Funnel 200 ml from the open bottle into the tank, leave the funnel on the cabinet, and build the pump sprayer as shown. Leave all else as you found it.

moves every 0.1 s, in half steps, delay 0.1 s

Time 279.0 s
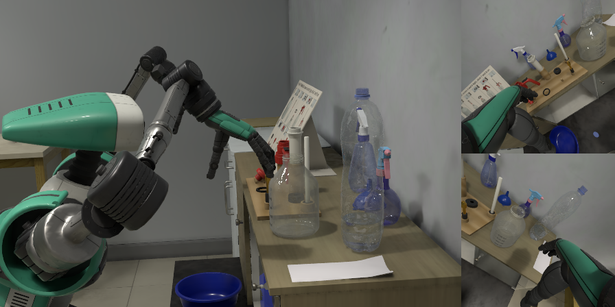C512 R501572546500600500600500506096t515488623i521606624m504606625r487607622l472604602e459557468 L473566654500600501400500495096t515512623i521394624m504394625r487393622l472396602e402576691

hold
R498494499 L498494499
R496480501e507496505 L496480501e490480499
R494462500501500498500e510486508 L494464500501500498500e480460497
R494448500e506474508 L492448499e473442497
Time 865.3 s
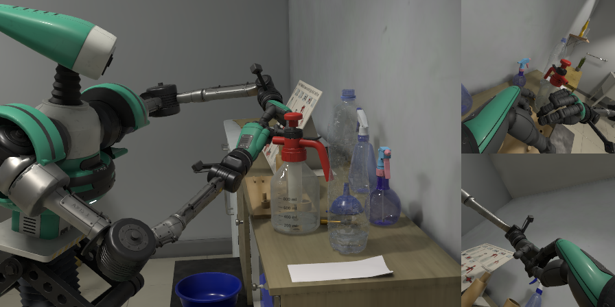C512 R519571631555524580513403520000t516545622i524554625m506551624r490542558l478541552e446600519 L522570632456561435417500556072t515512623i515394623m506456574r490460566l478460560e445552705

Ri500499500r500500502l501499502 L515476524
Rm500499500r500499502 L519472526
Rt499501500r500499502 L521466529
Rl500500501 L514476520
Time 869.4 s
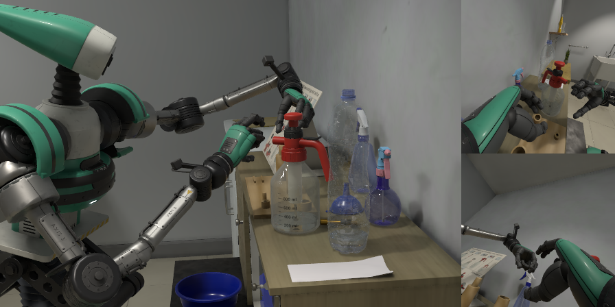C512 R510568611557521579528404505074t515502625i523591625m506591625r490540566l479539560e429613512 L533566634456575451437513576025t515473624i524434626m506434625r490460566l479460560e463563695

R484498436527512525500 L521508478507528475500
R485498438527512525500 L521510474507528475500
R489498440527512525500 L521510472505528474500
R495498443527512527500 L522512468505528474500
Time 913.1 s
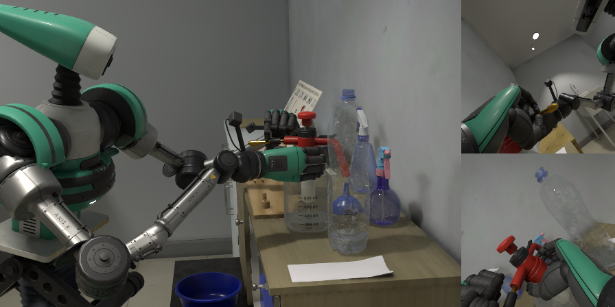C512 R540572584549514586587493451051t515513625i521580626m504579626r487578622l472585609e438602502 L519567590477547415511588546000t519463606i519446608m507455563r490457556l478458551e467600671

R496500502
hold
L504498502
hold
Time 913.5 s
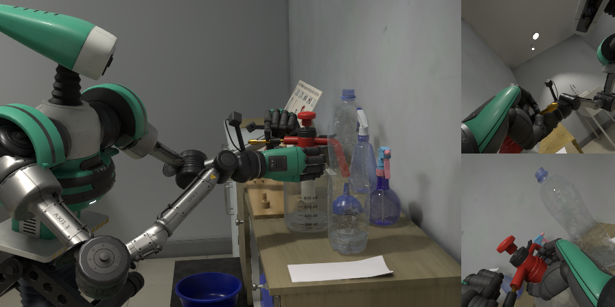C512 R539572584550514586587493451051t515513625i521580626m504579626r487579622l472585609e438602502 L519566590477547415511588546000t519463606i519446608m507455563r490457556l478458551e467599671

hold
hold
hold
hold
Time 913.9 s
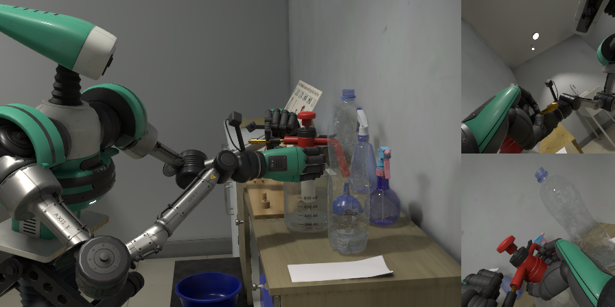C512 R539572584550514586587493451051t515513625i521580626m504579626r487579622l472585609e438602502 L519566590477547415511588546000t519463606i519446608m507455563r490457556l478458551e467599671

hold
L504498500
R496500502
R494500501
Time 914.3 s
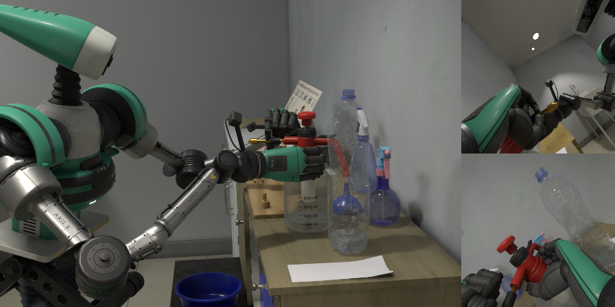C512 R539572584550514586587493451051t515513625i521580626m504579626r487579622l472585609e438602502 L519566590477547415511588546000t519463606i519446608m507455563r490457556l478458551e467599671

L504498498
R494500503
Re501496494
L502498500
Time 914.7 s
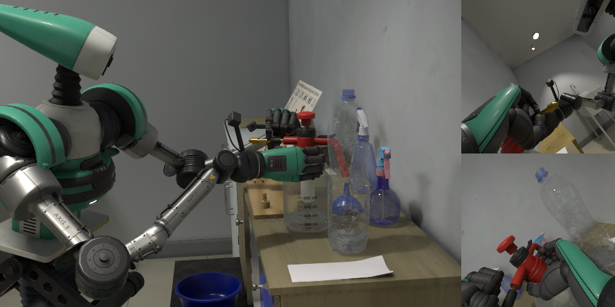C512 R539572585550514586587493451051t515513625i521580626m504579626r487579622l472585609e438602502 L520566590477547415511588546000t519463606i519446608m507455563r490457556l478458551e467599670

hold
Lt499494498i502508495
hold
hold
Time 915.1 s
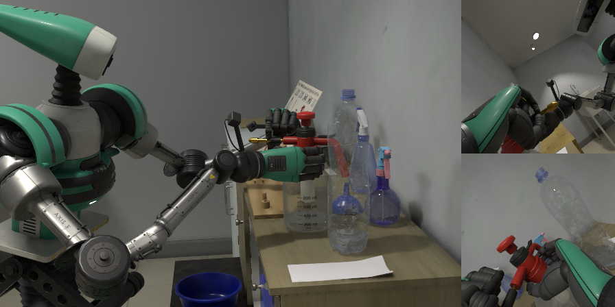C512 R539572585550514586587493451051t515513625i521580626m504579626r487579622l472585609e438602501 L520566590477547415511588546000t519463606i520446608m507455563r490457556l478458551e467599670

L502498500
hold
R496498502 L504498498
hold
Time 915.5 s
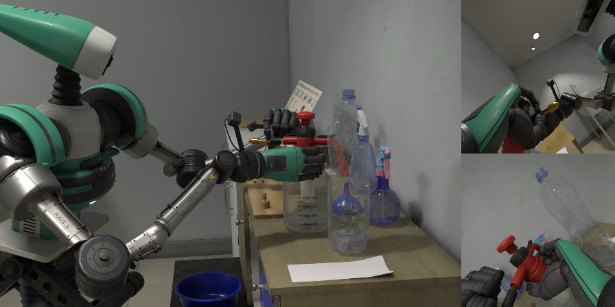C512 R539572585550514586587493451051t515513625i521580626m504579626r487579622l472585609e438602501 L520566590477547415511588546000t519464606i521447608m507455563r490457556l478458551e467599670

L504498498
Ri500489499m500492498r501497499
hold
hold
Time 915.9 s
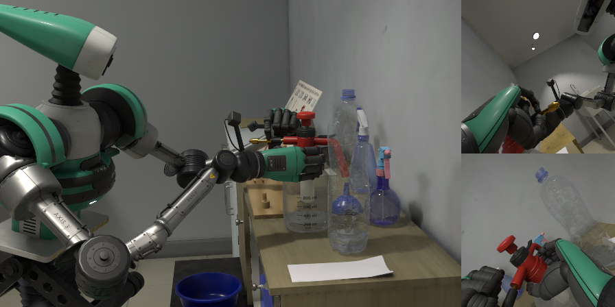C512 R539572585550514586587493451051t515514624i521580626m504579626r487579622l472585609e438602501 L520566590477547415511588546000t519464606i521447608m507455563r490457556l478458551e468599670

hold
hold
hold
hold
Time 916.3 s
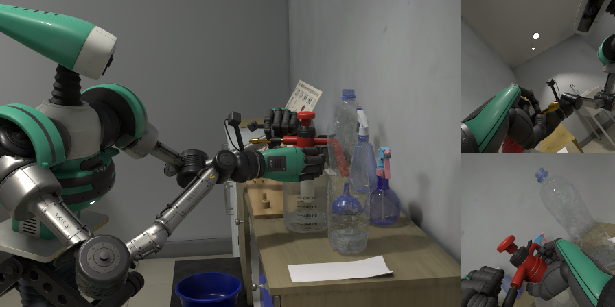C512 R539572585550514586587493451051t515514624i521580626m504579626r488579621l472585609e438602501 L520566590477547415511588546000t519464606i521447608m507455563r490457556l478458551e468599670

L500498500
R498500502
L498498500t500496498i500506495
Lt500499500i500502499
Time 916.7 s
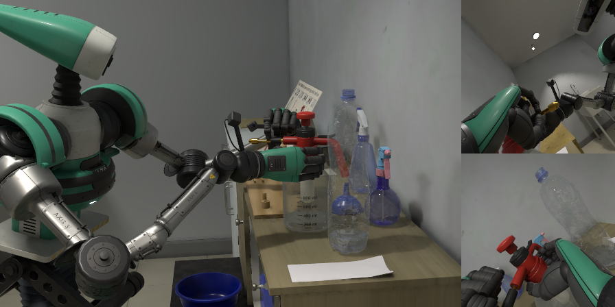C512 R539572585549514586587493451051t515513624i521580626m504579626r488578621l472585609e438602501 L520566590477547415511588546000t519464606i521447608m507455563r490457556l478458551e467599670

Lt500501500i500499500
Lt500501500i500498500
Rt500515498r499499500 Lt500502500i500497500
Lt499503500i500497500
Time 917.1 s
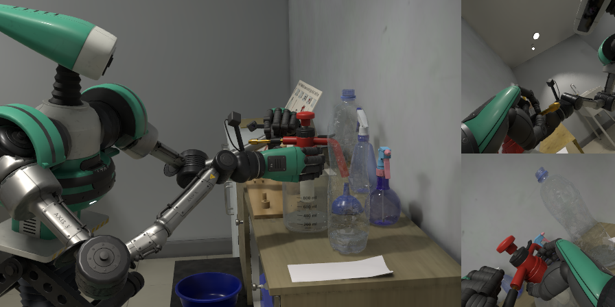C512 R539572585549514586587493451051t515513624i521579626m504579626r488578621l472585609e438602501 L520566590477547415511588546000t520465607i521446608m507455563r490457556l478458551e467599670

Lt499506500i500493500m500500502r500501501l500501501
Lt498513500i498488500m500501506r500500503l500500503
Lt497515500i498486500m500502507r500501504l500501504
Lt498509501i497490500m500501507r500501503l501502506
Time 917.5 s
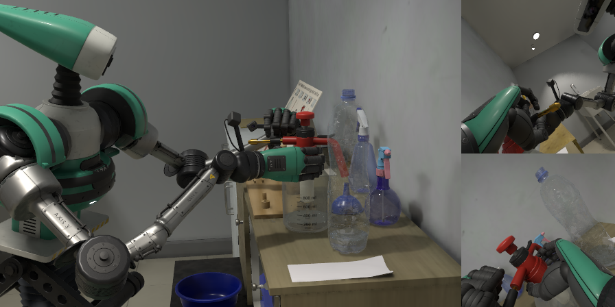C512 R539572585549514586587493451051t515513624i521579626m504579626r487579621l472585609e438602501 L520566590477547415511588546013t518474607i520436608m507456566r490457558l478458553e467599670

Lt499501500i497495500m500500506r500503504
Lr500502504l501501502
Ll500500502
Lr500500502
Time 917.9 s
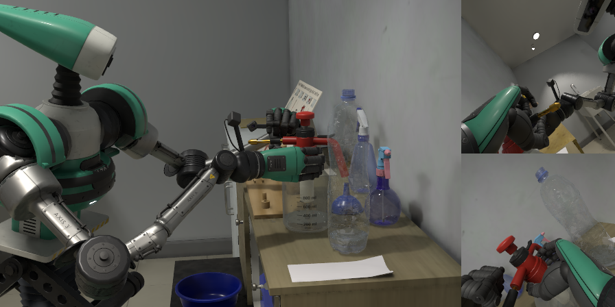C512 R539572585549514586587493451051t515513624i521579626m504579626r487579621l472585609e438602501 L520566590477547415511588546021t517478607i517429608m507456573r490460563l478460558e467599670

Lm500500501r500500502l500500501
Lr500500502l501500501
hold
hold
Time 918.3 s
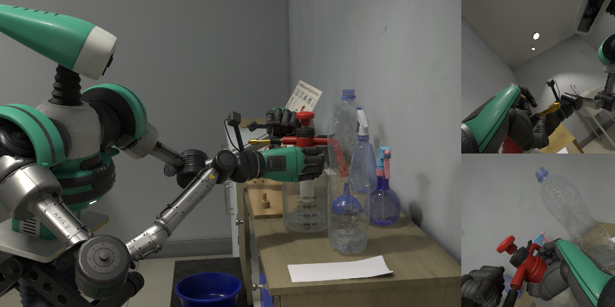C512 R539572585549514586587493451051t515513624i521579626m504579626r487579621l472585609e438602501 L520566590477547415511588546021t517478607i517429608m506456574r490460566l479460559e467599670

L504490517e501490510
L508482531e502486514
L509478539498498498500e500486516
L505480539496496498500
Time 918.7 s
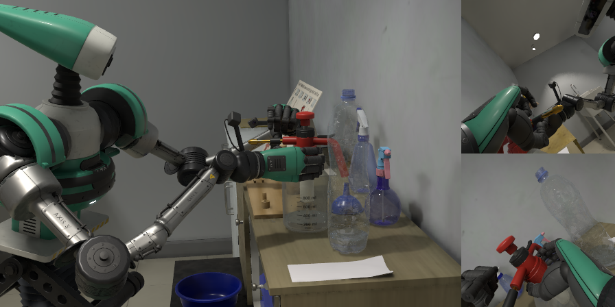C512 R539572585549514586587493451051t515513624i521579626m504578626r487579621l472585609e438602501 L521563594478547415511588546021t517478607i517429608m506456574r490460566l479460560e468597672

L496486534493488491500
L483494526490482483500
L474500517486478478500
L473504511485476478500
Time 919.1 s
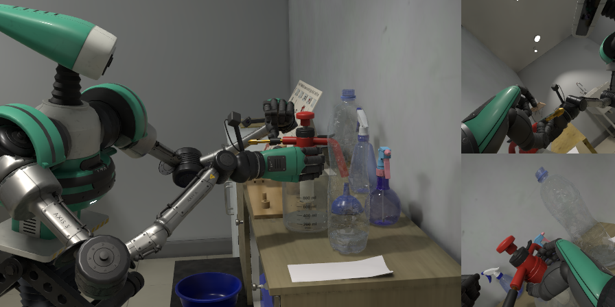C512 R539572585549514586587493451051t515513624i521579626m504578626r487579621l472585609e438602501 L520561600490544411515589542021t517478607i517429608m506456574r490460566l479460560e463598676

L473506507485474478500
L471506507485474476500
L471506507485474476500e436540498
L471508507485474476500
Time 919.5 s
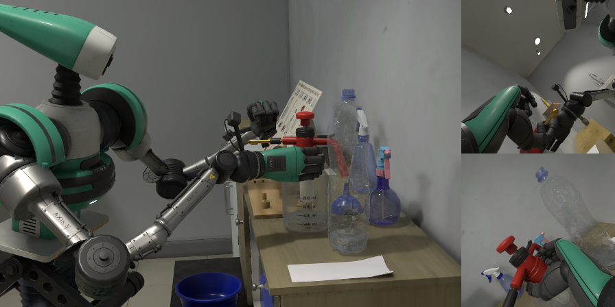C512 R539572585549514586587493451051t515513624i521579626m504578626r487579621l472585609e438602501 L515562602514534407523590536021t517478607i517429608m506456574r490460566l479460560e450607677

L471508507485474478500
L473506505485476478500
L475506505486478478500
L479506504490480483500
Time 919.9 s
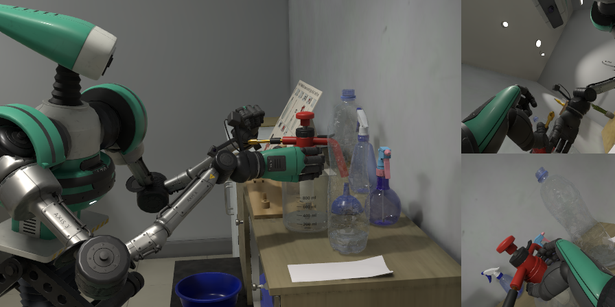C512 R539572585549514586587493451051t515513624i521579626m504578626r487579621l472585609e438602501 L510563603536520409531589532021t517478607i517429608m506456574r490460566l479460560e437616673

L488504503493488489500
hold
hold
hold
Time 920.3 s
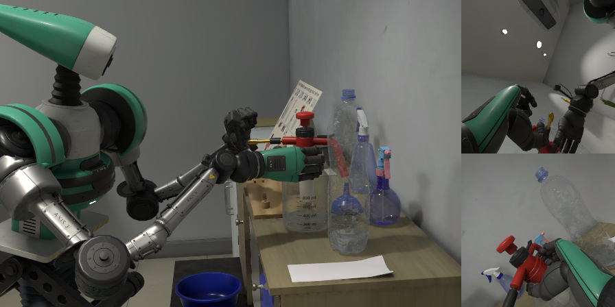C512 R539572585549514586587493451051t515513624i521579626m504578626r487579621l472585609e438602501 L508563603544513411535588531021t517478607i517429608m506456574r490460566l479460560e429620669

Li500499500
Lt513493503i500492503m499500505r500500501
Lt536475501i500469508m498489531r499500517l500501506
Lt548456490i502443499m497446551r496473548l496494529
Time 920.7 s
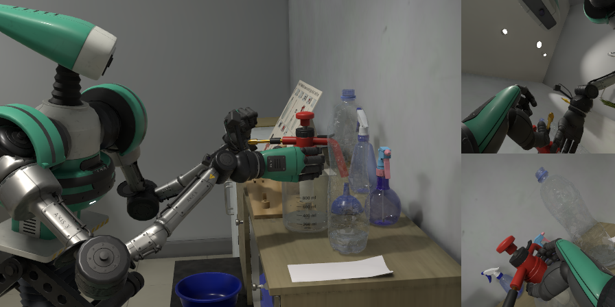C512 R539572585549514586587493451051t515513624i521579626m504578626r487579621l472585609e438602501 L508563603544514411535588531020t523475608i517424610m506457577r490460567l479460560e430620669

Lt538442475i506441487m498403530r490422547l488461544
Lt510440465i509462485m500401497r493401518l479424524
Lt492456472i508483489m501438476r496423489l483424498
Lt486477486i505493494m501478483
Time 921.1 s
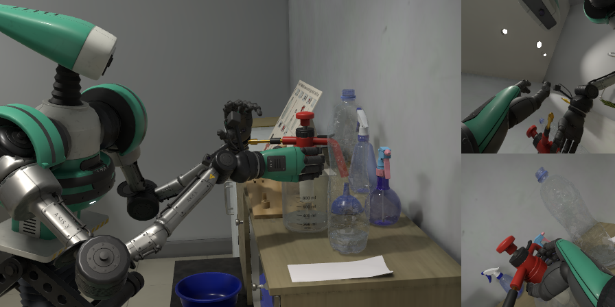C512 R539572585549514586587493451051t515513624i521579626m504578626r487579621l472585609e438602501 L508563603544514411535588531036t569411582i523361602m504358613r482377615l461409604e430620669

Lt490492496m500495494r501490491
Rt501519498i500488498m501492498r500498500 L498500500500498500500t495498501i501497496m500498498r500493493l501495495
Rt502531493i500482496m501489496r500497500l500499500 L499500494497492492500i501498498
Rt503537491i500479495m500487496r500496500 L500500486492484481500i501498497
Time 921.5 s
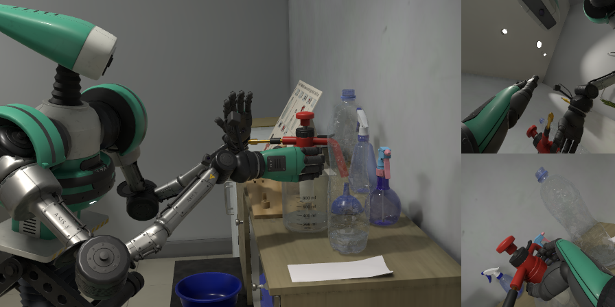C512 R539572585549514586587493451051t515513624i521579626m504578625r487578621l472585609e438602501 L508563603545513412535588531029t557396574i526358599m504347602r483357599l460378586e429620669

Rt502538490i500479495m500487496 L498500480491476475500t499500500e473522456
Rr500496500l500499500 L499500478489474473500t501500500i500499498e468522452
Rt502535491 L499502478489474473500t501500500i499500500
Rt502533492i499481496m500488497 L501502478489474473500t501500500i500500501e471516452
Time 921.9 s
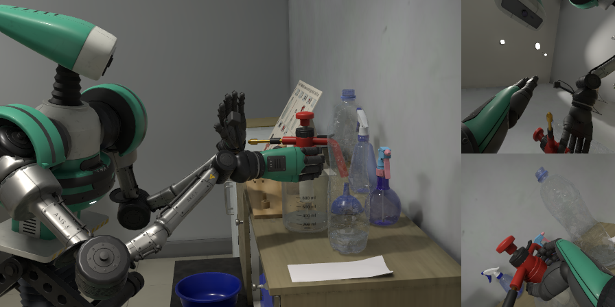C512 R539572585549514586587493451050t515513625i521578625m504578625r487578622l472584609e438602501 L509563599559498420546583532030t556396574i527356596m504347602r482355597l460377585e425624660

Rt501531493i499482496m500489497 L501502478489474473500t499500500e473508471
Rt501529494i500483497 L503502476489474473500e478504481
Rt501527495i500484497m501490497r500497500 L507502475489476473500i500500499e487504476
Rt501525496i500485498m501490498 L512502471491478475500i500501500e496506469
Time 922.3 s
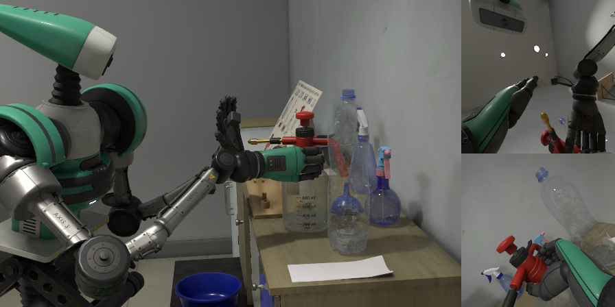C512 R539572585549514586587493451050t515513625i521578625m504577625r487577622l473583609e438602501 L510563595571479433555575536030t555396574i527356597m504347602r482355597l460377585e419626653

L516502468494482481500i500500499e506506464
Rt501525496m500491498 L520502468496486485500e513506461
Rt501526495 L524502471495490489500e517506460
L523502475497492492500e516504464
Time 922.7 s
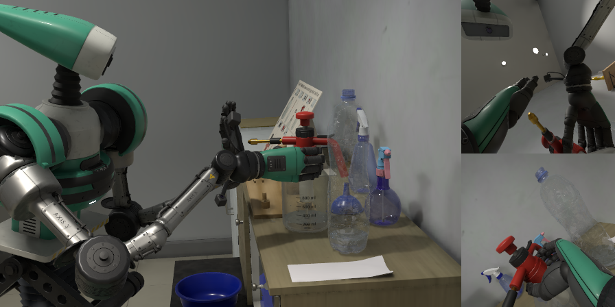C512 R539572585549514586587493451050t515512625i521578625m505577625r488577622l473583609e438602501 L514563589575467443561569540030t555396574i527357596m504347602r482355597l460377585e420627646

Rt501528494i500484497m500490497 L514502484498494496500i500500501e511502479
Rt501530494i500483497
Rt501531493m500489497 L498500500500500500500
hold
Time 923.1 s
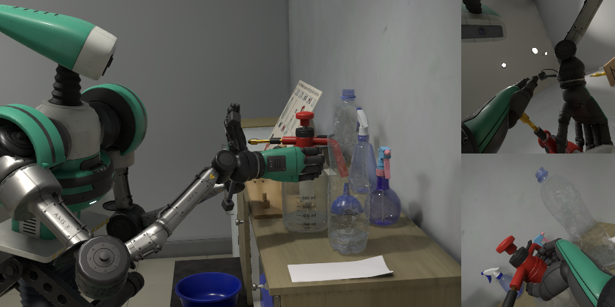C512 R539572585549514586587493451050t515513625i521578625m504577625r488577622l473583609e438602501 L517563586576464446561567541030t555396574i527356597m504347602r482355597l460377585e422628641

Rt501530494 L500500500
hold
hold
Rt501528495i500484497m501490498
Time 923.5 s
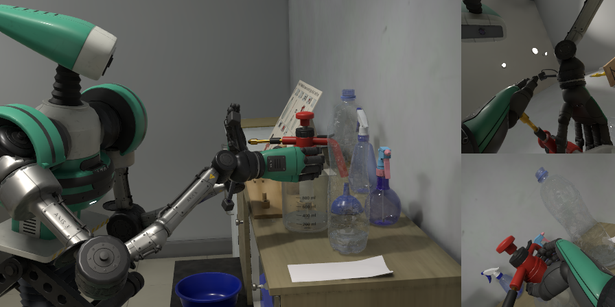C512 R539572585549514586587493451050t515513625i521578625m504577625r488577622l473583609e438602501 L517563586576464446562567541030t555396574i527357597m504347602r482355597l460377585e422628641

L500498500
L506498499
Rt501527495 L512500497
R500498500 L515500496
